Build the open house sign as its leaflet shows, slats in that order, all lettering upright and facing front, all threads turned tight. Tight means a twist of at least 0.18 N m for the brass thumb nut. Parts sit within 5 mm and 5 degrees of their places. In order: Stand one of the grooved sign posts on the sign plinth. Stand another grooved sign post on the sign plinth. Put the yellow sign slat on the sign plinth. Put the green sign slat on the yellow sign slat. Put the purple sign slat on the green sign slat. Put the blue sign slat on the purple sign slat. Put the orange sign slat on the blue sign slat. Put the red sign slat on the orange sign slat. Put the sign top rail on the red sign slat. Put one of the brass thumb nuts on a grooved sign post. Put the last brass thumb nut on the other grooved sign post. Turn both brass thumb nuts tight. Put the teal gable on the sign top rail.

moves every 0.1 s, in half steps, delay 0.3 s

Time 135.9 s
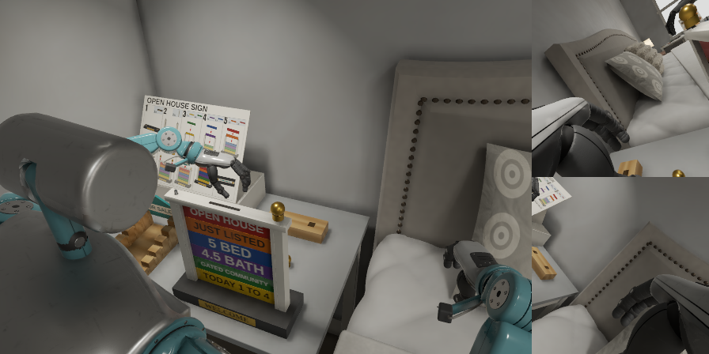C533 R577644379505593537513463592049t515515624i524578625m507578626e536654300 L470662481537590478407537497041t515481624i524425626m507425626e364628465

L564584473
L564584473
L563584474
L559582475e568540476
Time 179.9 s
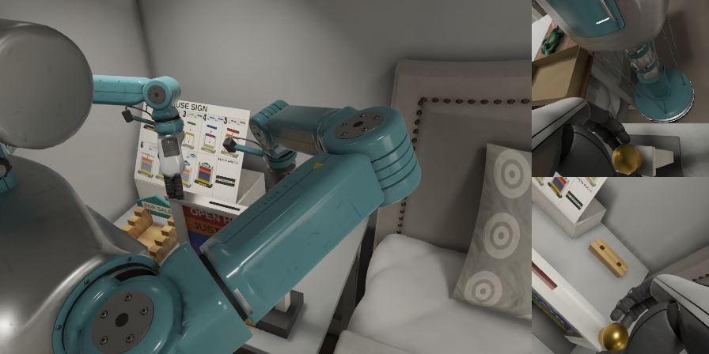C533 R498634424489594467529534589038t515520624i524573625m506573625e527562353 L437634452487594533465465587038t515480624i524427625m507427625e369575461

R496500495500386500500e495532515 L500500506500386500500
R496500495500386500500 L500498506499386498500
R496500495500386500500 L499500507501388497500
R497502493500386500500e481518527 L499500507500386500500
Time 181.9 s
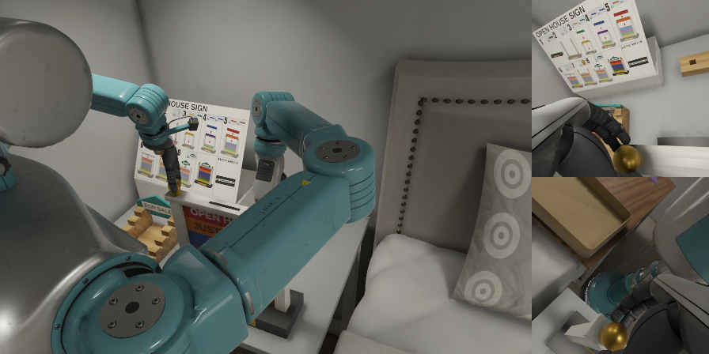C533 R498634423515594531458535416035t515522624i524572625m506572625e519576364 L437634452508594467522466409035t515478624i524428625m507428625e368569460

Rt500504500i500495500m500496500 Lt500502500i500504500m500505500
Rt500498500i500495500m500496500 Lm500505500
Ri500501500m500496501 Li500504500m500505500
Rm500496501 Li500504500m499500500
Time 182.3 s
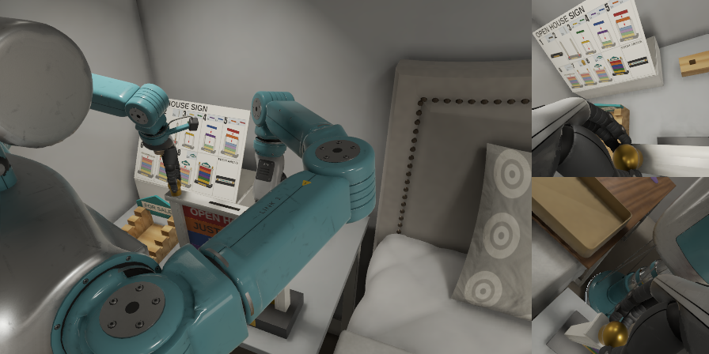C533 R498634423515594531458535416027t515525624i524567625m506568625e519576364 L437634452508594467522466408028t515475624i524432625m507432625e368569460

Ri500502500m500495500
Rt501511498i499494499m500496498 Li500501500
Rt501520495i499489497m500493496 Lt501486497i499505498m500508497
Rt501518496i499490498 Lt502476494i498510497m500513495
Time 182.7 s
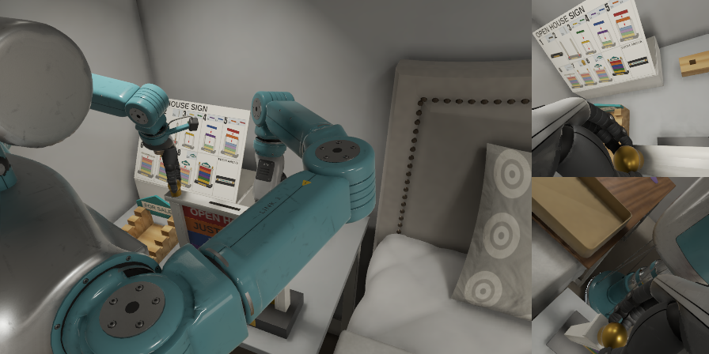C533 R498634423515594531458535416028t515523624i524567625m506564626e519576364 L437634452508594467522466408027t515478624i524436625m506436626e368569460

Rt501518495i499492498m500491496 Lt501483496i498507498m500509497
R500500500500508500500t502521494i498490497m499489495 L500500500500508500500t501482496i498508498m500510497
R498500501500548500500t502524492i498489496m499488494 L504500500500548500500t501479494i498510497m500511496
R495500504500592500500e512502488 L506500500498592501500t502475492i498512496m500513494e476498499
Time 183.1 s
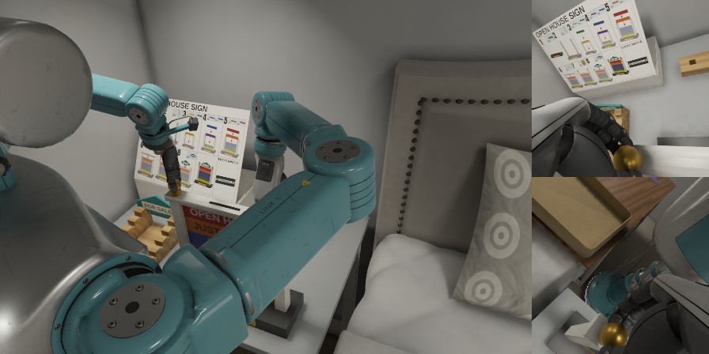C533 R498634423515594531458535416023t515526624i524564625m507564625e519576364 L437634452508594467522466408023t516475624i524437625m506437625e368569460

R496500506500616500500 L506502498498614501500t501477493i499511497m500512495
R496500506500620500500t504525492i498488497m500487495e521496478 L507500497500620500500
R498500505500620500500i498488496 L507500495500620500500t501476492i498511496m499513494
R500500506500620500500t504528490i498486495m499485493e524488470 L505502496498620501500t501477493i498510496m499512494
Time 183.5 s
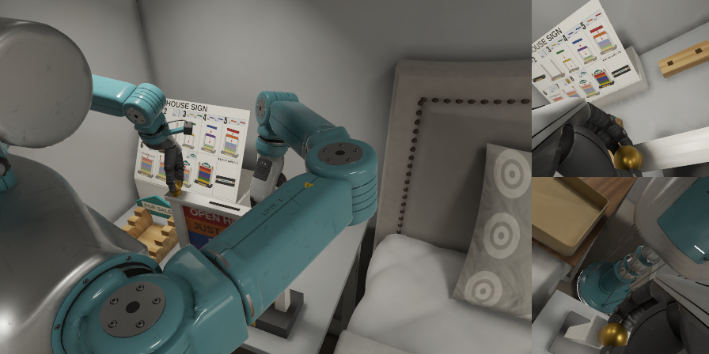C533 R498634423524594524433534435023t514526624i523563625m506564625e520576363 L437634452496594466491466406023t516475624i524437625m506437625e365569460

R501500508503620501500t504531488i498485494m499484492 L502502495498620501500
R503500507502620499500t505533487i498484494m499483492e522476469 L501502493498620501500
R504500505500620500500e515468474 L500500494498620501500t501476492m500513494e508506503
R504500505501620502500 L498500494500620500500t501472491i498512496m499514494
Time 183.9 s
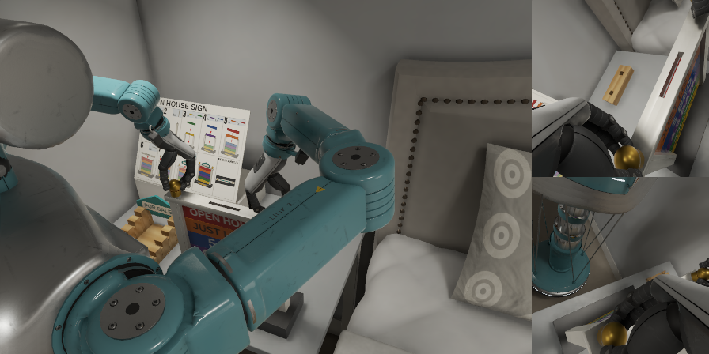C533 R498634423534594496407534510023t515526624i523563625m506564625e525575359 L438634452471594481423466447023t516475624i524437625m506437625e360571459

R506500504501620502500 L498502494500620500500t501471490i498513496m499515493
R505500502500616500500e495458493 L497502493499618503500t500478493i498510497m499512495
R505500502500602500500 L496502495499604503500t501474491i498511496m500514494
R504500500501586502500t505530489i497486495m500485493 L495502498501586502500t502471490i498513495m500515493e525498502
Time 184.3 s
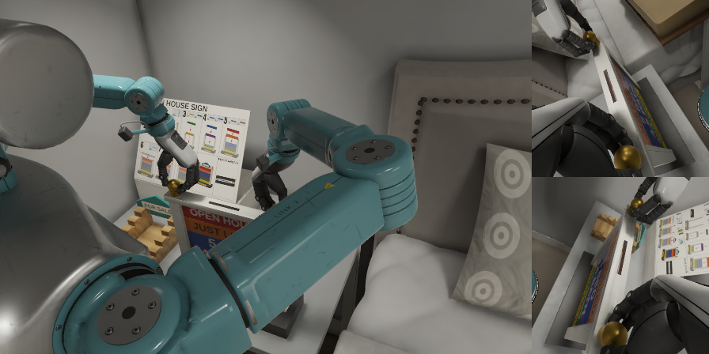C533 R498634424519594472447534578022t514527624i524563625m506564625e528569353 L438634452467594510409466525023t516475624i524437625m506437625e361573460

R504500498499578503500t504523493i498489497m500489496 L495502498500578500500t502470489i498514495m500516493
R504500498498576501500 L496500500501576502500t502468488i497515495m500517492
R502500499498576501500 L496500500501576502500
R502500499500576500500t505525492i498488496m500488495e480478515 L494502502503576501500
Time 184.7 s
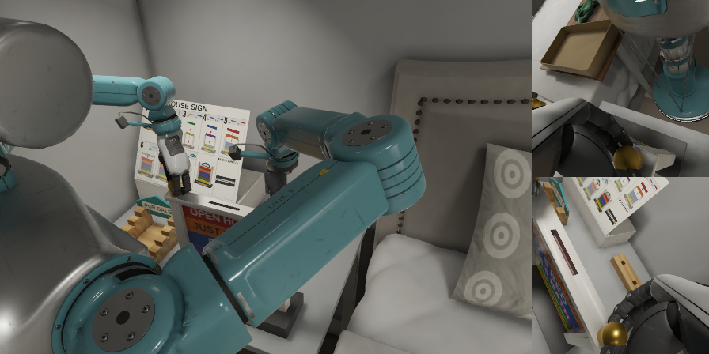C533 R498634423492594468520533592022t514527624i524563625m506564625e527561352 L438634451484594530456466583022t515475624i524437625m505437625e368574460

R503500497500576500500t507528490i497486495m500486494 L494502500501576502500e518500501
R503500497498578501500t508532488i497485494m499484493 L494500500501576502500
R504500498498578501500t509533487m499483492 L494500502501576502500
R501500497498576501500t510533487i497485494 L493502505503576501500e517494499
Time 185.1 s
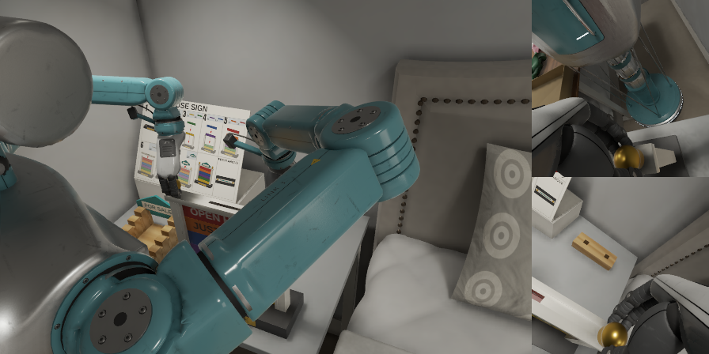C533 R499634423476594477565533568022t512526624i524563625m506564625e524557355 L438634451503594534507466594022t517475624i523437625m506438625e372576461

R500498496498576501500t512533487 L493502505503576501500t495468487m500515492
R502500495500572500500 L493502505503572501500
R501500497500548500500t516533487 L494502507503546501500t489469488i498517494
R501500497498516501500t519533487m498481492 L496500506503516501500
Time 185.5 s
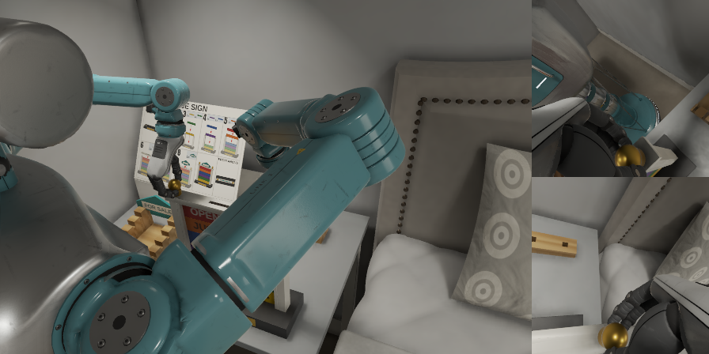C533 R499634423468594490589534530022t508527624i524562625m507565625e521556357 L438634451518594529549466580022t523474624i523436625m505440625e375575461

R500500500498486501500 L497500503503486501500t485470489m500513493
R500500500498468501500t522533486e504496494 L497500503503468501500
R500498500499474503500 L497502503503474501500t484470488
L499502503
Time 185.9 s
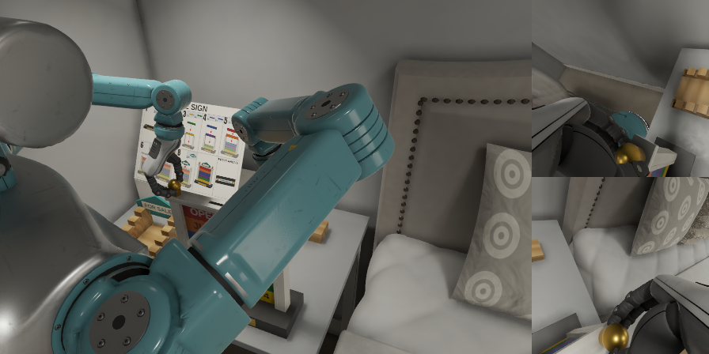C533 R499634423466594502594534500021t505528623i524561625m508565625e519556360 L438634451527594521572466560020t526473623i523436625m505440625e376575461

hold
Rt519533486i497484494m497481491 Lt487469487i499515494m501514492
hold
Rt520534486 Lt485469487
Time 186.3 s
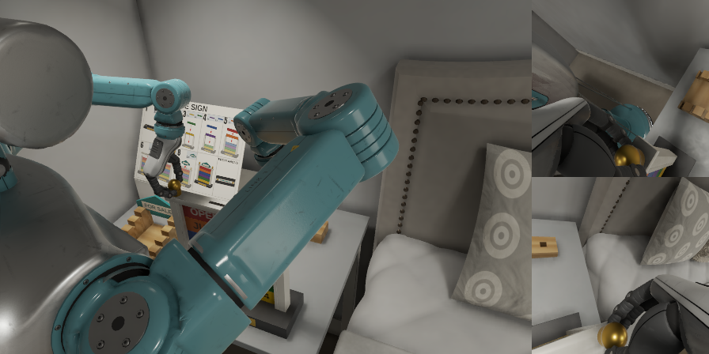C533 R499634423466594496593534515022t509527623i524562625m508565626e520556358 L437634451523594525562466571021t522474624i523437625m504439625e376576461

Li497513495
Ri495482492m501487494
R500498504
hold
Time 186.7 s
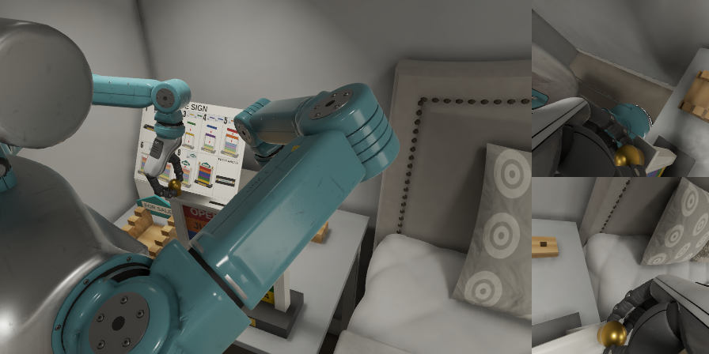C533 R499634423466594495593534515020t512528624i525563625m504561624e520556358 L437634451523594526562466571021t521474624i525438625m504439625e375576461

hold
Rt519533485m502488494
R499500503500498500500 L497502499501498502500
R497498503500476500500 L498502496501474502500
R495498504500456500500t513526491i497484495m500491496 L500502494503454501500t492476492i499510497m501512495e496496500
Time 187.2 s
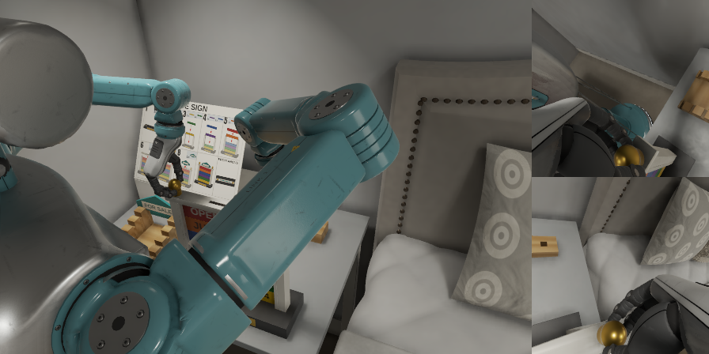C533 R499634423466594495593534515020t512528624i524564625m504562624e520556358 L437634452523594526561466571021t521474624i524437625m504439625e375576461

R496498506500466500500t504509498i499494499m500497499 L500502496503464501500t497492498i500503499m501504498
R495498504501486502500t497499500i500499500m499501500 Lt504500500i500499500m500501500
R497500503t496498500i499500500m500502500 Lt504500500i499497500m500499500
R497500503t497498500i500501500m500503500 Lt503500499i499497500m499498500
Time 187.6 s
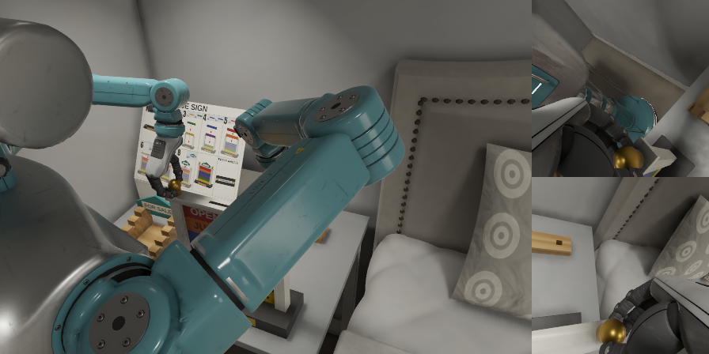C533 R499634422468594488588534534020t517528624i525566625m505561624e521556357 L437634451517594530545466582022t517475624i525438624m504438624e375576461

Rt499498500i500502500m500503500 Lt502500499i500497500m499497500
Rt500494500i500505500m500506500 Lt500503499i500494500m500493500
Rt501492500i500509500m501511500 Lt498507500i500490501m501489501
Rt502494500i499506500m502511500 Lt496506501m502490501
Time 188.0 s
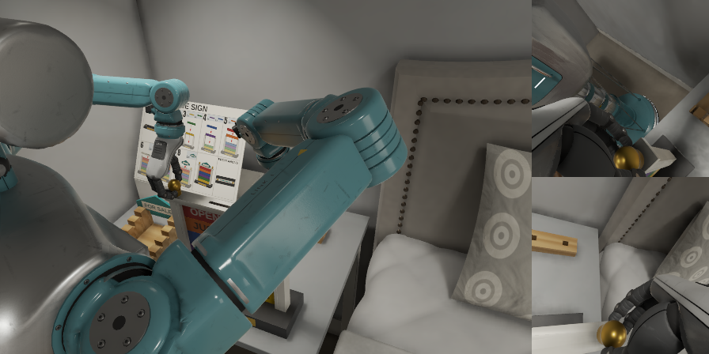C533 R499634423468594487587534536026t513525624i525567625m504564625e522556356 L437634451515594531544466583027t520478624i524435625m504437624e374575461

Rm502506500 Lt496502501
hold
Lm501499500
hold
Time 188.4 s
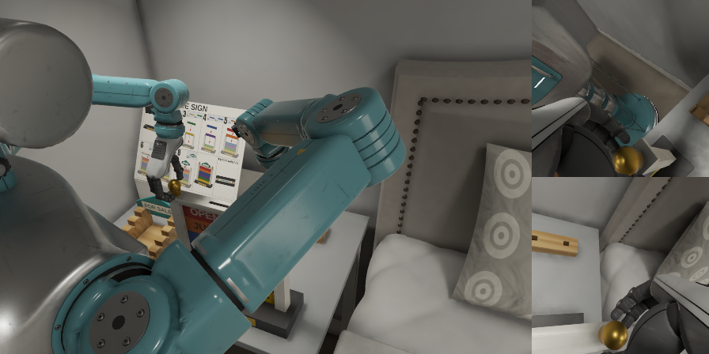C533 R498634423468594487587534536042t514518624i524575625m506576625e522556357 L437634451515594531544465583043t517484624i524425625m505426625e375575461

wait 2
R501474502 L502482499500454500500
R503446503 L504464500499406498500e480480498
R503434503499500498500 L507456501499386498500
R501438502 L507458501500386500500
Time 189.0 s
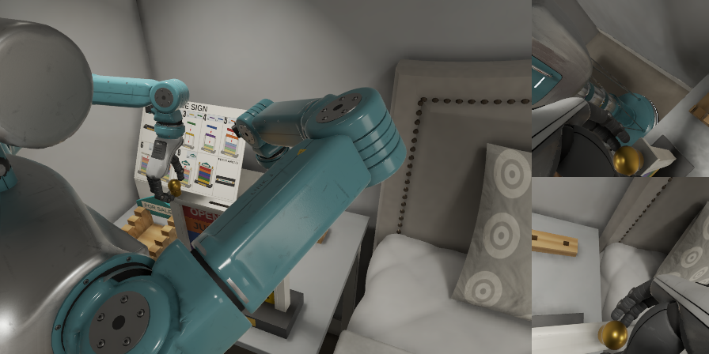C533 R498633423468594487587534536042t515518624i524575625m506576625e522556357 L437634451514594531541465585042t516482625i524425625m506425625e375575461

R500462500 L506460504500386500500
L507460510499388498500t499497500i500503500m500503500e466476492
L507468532498406494500t499491500i500509500m500509500e469482494
L507478558501424491500t500488500i500512500m500512500e472490495
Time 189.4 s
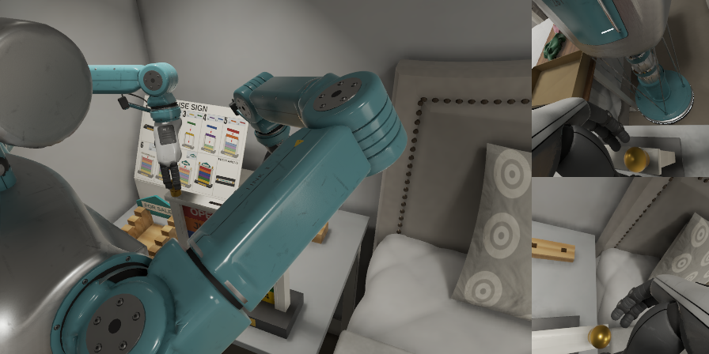C533 R499620423469594487587534536042t515518624i524575625m506576625e521550354 L437624452484594531457465583042t516482625i524425625m506425625e367571460

L495502576502436488500t500497500i500503500m500502500e461508495
L482524579503440486500t501490498i499505499m500505498e449518493
L465548576503442486500t500499500i499503500m500503500e441526490
L454562571505442485500t500496500m500505500e435526484
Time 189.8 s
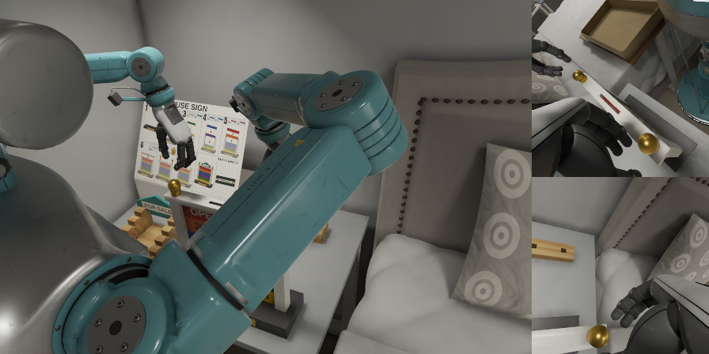C533 R499620423469594487587534536042t515518624i524575625m506576625e521551354 L438620462474595518416469544023t515473625i524435626m506434626e361568459

L451568569505444485500t500499500i500501500m500501500e436530482
L450568567503444486500t501484495i499508497m500507497
L448568568503442488500t500499500i500501500m500501500
L448568568505442487500t500495498i500503499m500503499
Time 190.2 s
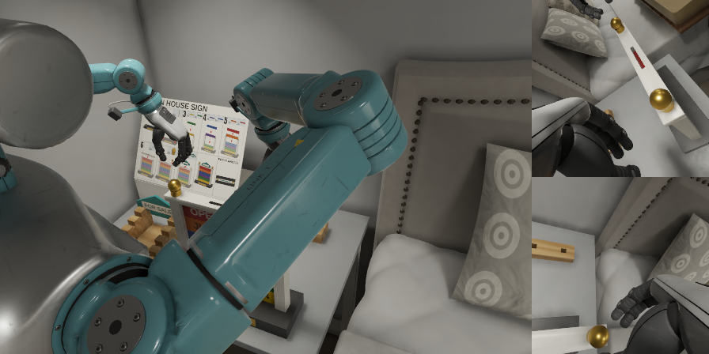C533 R499620423469594487587534536042t515518624i524575625m506576625e521551354 L431630475478597510403477509018t515470624i523437626m506437625e351573457

L450568567505444485500t501489496i499506498m500506498
L450568567505444485500t499504502i501498501m500498501
L450570567503442488500
L448570568503442488500
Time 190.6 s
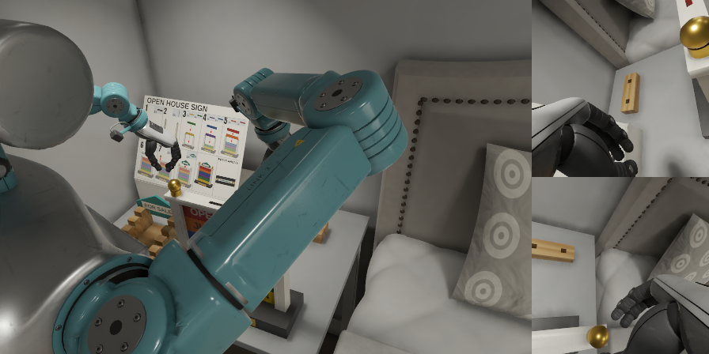C533 R499620423469594487587534536042t515518624i524575625m506576625e521551354 L420644489485599504406487467008t516463623i523441624m506440624e341579453

L450568567505442485500t500505501
L451568564505442485500
L455572558503448488500
L465576550504458490500
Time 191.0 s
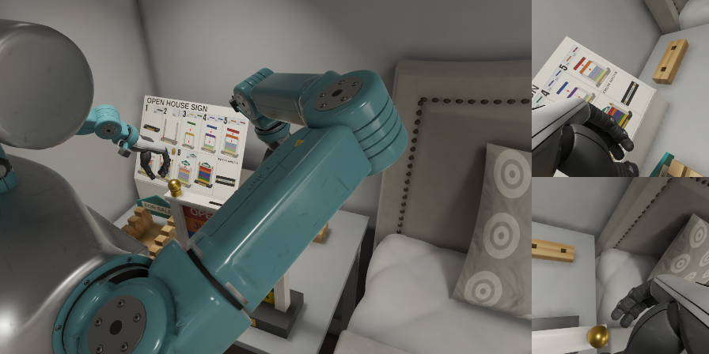C533 R499620423469594487587534536042t515518624i524575625m506576625e521551354 L408660505495600501431497427014t515467625i524438626m506438625e337585451

L478578531504474494500e531526511
L494572511e530528509
L501544502e520520507
Le508510503
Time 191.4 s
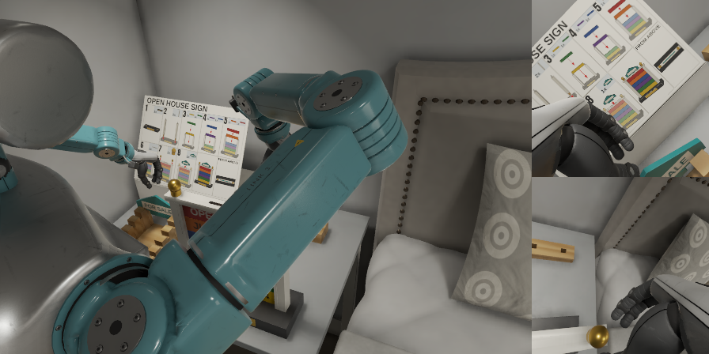C533 R499620423469594487587534536042t515518624i524575625m506576625e521551354 L401674515502600503455503411015t515468624i524438626m506438625e339590452

hold
hold
hold
L502516499
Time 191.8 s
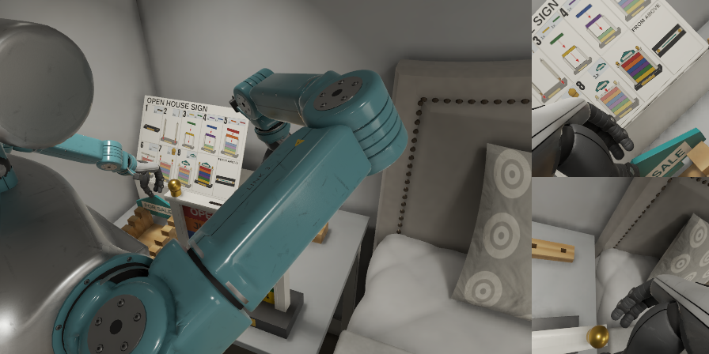C533 R499620423469594487587534536042t515518624i524575625m506576625e521551354 L401682515502600503457504410015t515468624i524438626m506438625e343593453

L502532499
L500538500
L500536500500498500500
L500522500
L500508500500500500500
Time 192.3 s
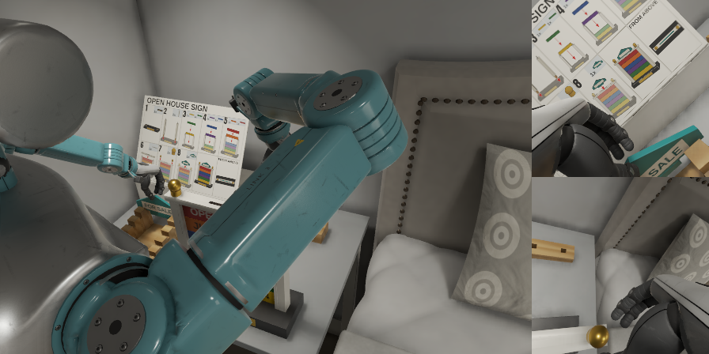C533 R499620423469594487587534536042t515518624i524575625m506576625e521551354 L401685515502600503457504410015t515468624i524438626m506438625e345595453

hold
Lt500496500i500504500m500503500
Lt500494500i500506500m500505500
Li500506500
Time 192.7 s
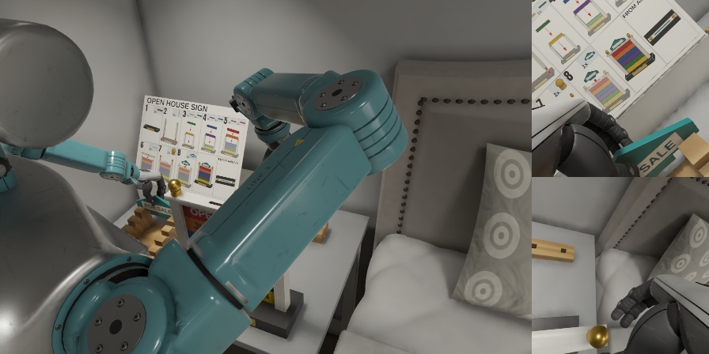C533 R499620423469594487587534536042t515518624i524575625m506576625e521551354 L401690515502600503457504410015t515468624i524438626m506438625e347598454

Lt500495500i500506500m500505500
Lt500500499i499502500m500505500
Li499501499m500503500
Lt501493498i499505498m500501499
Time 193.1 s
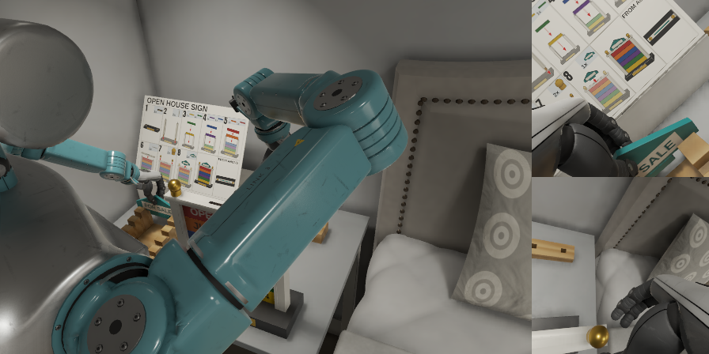C533 R499620423469594487587534536042t515518624i524575625m506576625e521551354 L401690515502600503457504410006t515464625i524443626m506442625e347598454

Lt501486496i499506498m500502498
L500496500t502482495i499508498m500505497
L500476500t501484495i498508497
L500450500t501486495i498509497m499507497
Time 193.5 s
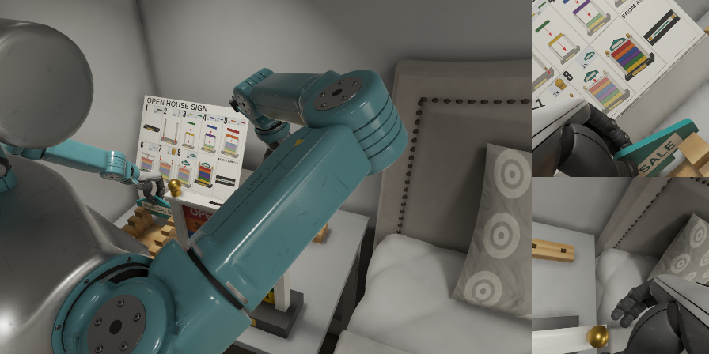C533 R499620423469594487587534536042t515518624i524575625m506576625e521551354 L401690515502600503457504410005t515464624i524445626m506444625e347598454

L500426500
L500416500
L500444500
L500480500
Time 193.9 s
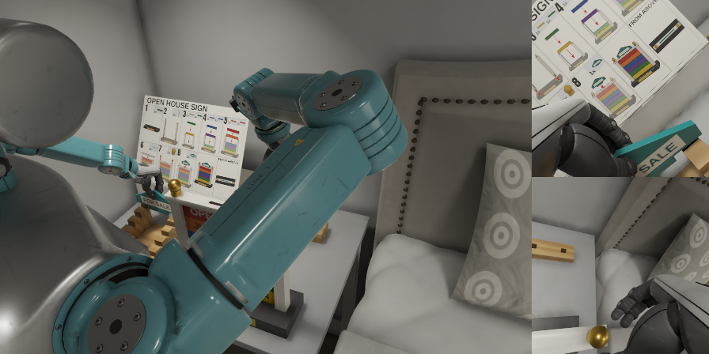C533 R499620423469594487587534536042t515518624i524575625m506576625e521551354 L401681515502600504457504410003t515462624i524445626m506444625e343593453

hold
L500500500
hold
R518502490501500497500 L516484487
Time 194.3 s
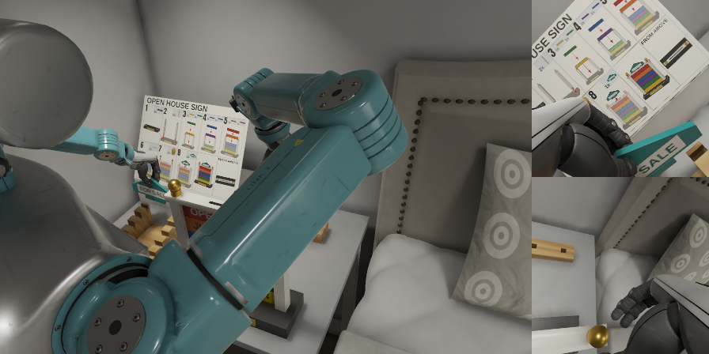C533 R499620423469594487587534536042t515518624i524575625m506576625e521551354 L401673515502600503457504410003t515463624i524445626m506444625e340590452

R552508474504498494500e526494463 L542458465
R580512458505496491500e537492443 L562436448
R588514452506496489500 L569428443
R587516454505498487500 L568430441
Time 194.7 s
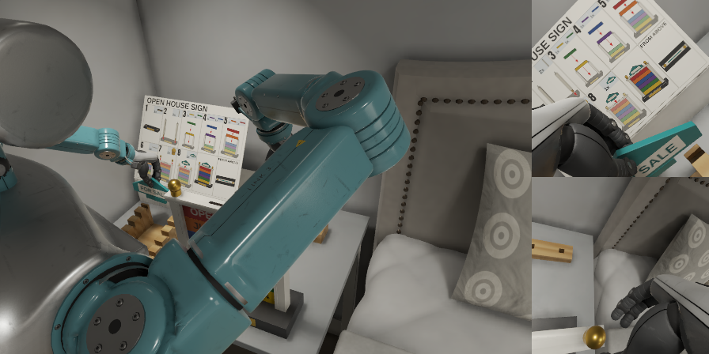C533 R501620422470595488587532536042t515518624i524575625m506576625e521551353 L403671513502600503457504410003t515463624i524445626m506444625e340590452

R586514457503498488500 L567432443e520482511
R585514455504496490500 L567432443e528480514
R585514453506496489500 L569430443e533478516
R586516453505498487500 L568432441e540480518
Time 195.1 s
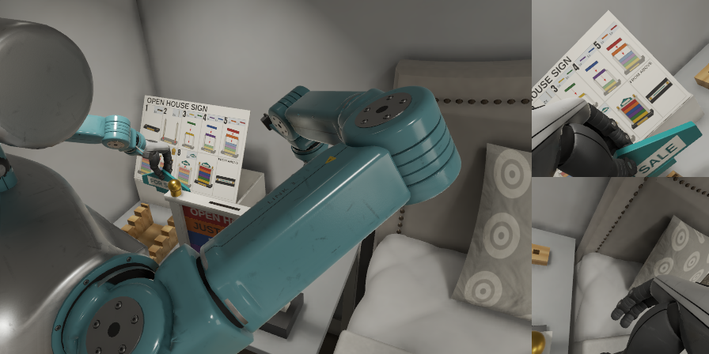C533 R522624412479597491589523540042t515518624i524575625m506576625e531551338 L419655500502600504457504410003t515463624i524445626m506444625e341586453

R586516457503498488500e526526439 L568432441500498500500e547478519
R566512466503498492500e523532447 L569432443
R533506482e512522473 L569432443
L567432443
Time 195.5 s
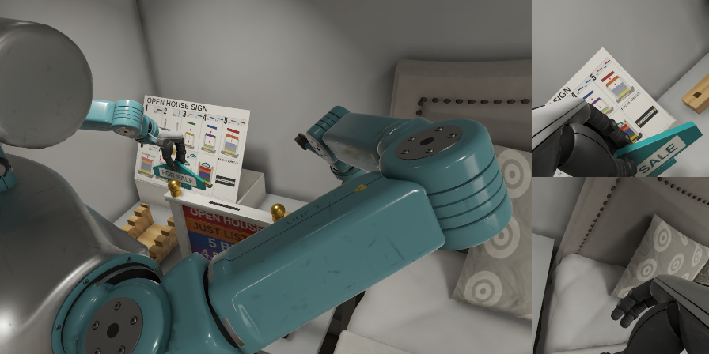C533 R541627402487599494589514543042t515518624i524575625m506576625e537555325 L433640488502600504458504409003t515463624i524445626m506444625e349581457

R499500503499500498500 L567432443
L566434440
L567438433499500498500e575460503
L563450423499498498500
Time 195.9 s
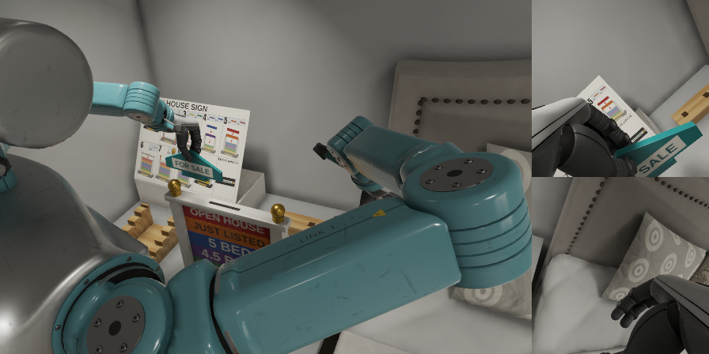C533 R545628400489599495589512543042t515518624i524575625m506576625e539557321 L446627477502600504458504409003t515463624i524445626m506444625e359577459

L557464413
L551478405499496498500
L544490399499496498500
L534508412499496498500e577492483
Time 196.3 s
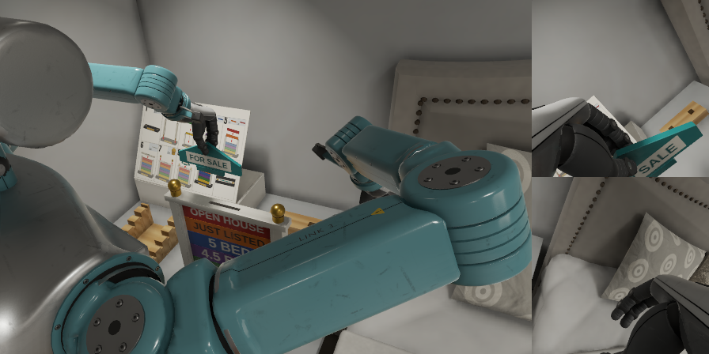C533 R545628400489599495589512543042t515518624i524575625m506576625e539557321 L461615459503600504459504409003t515463624i524445626m506444625e380569460

L524530438
L512536467
hold
hold
